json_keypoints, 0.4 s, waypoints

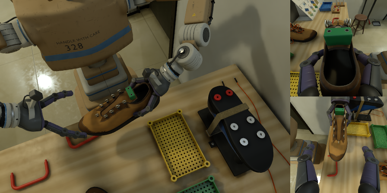R 478 -123 248, 0 74 -67, 100 0 0, 126, tips 0 -74 146, 0 74 147. L 480 48 171, 0 -84 -54, -100 0 0, 66, tips 0 41 146, 0 -42 146. Base. Camera 800 -13 794, -45 15 -88, 42 91 -5
{"right": {"points": [478.0, -212.3, 328.3, 405.3, -122.8, 248.1, 551.4, -123.3, 248.3], "thumb": [0.0, -74.4, 146.1], "index": [0.0, 73.7, 146.7]}, "left": {"points": [480.6, 148.3, 236.1, 436.9, 47.7, 171.0, 523.2, 47.5, 170.7], "thumb": [0.0, 41.4, 145.7], "index": [0.0, -41.5, 146.3]}, "base": [0.0, 0.0, 0.000]}

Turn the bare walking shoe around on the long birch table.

{"right": {"points": [479.8, -208.9, 327.8, 406.6, -119.0, 248.4, 552.7, -120.2, 246.8], "index": [0.0, 73.6, 146.8]}, "left": {"points": [481.6, 151.8, 235.8, 445.8, 51.0, 170.7, 517.6, 50.9, 170.8], "thumb": [0.0, 11.9, 138.5], "index": [0.0, 2.2, 132.4]}}
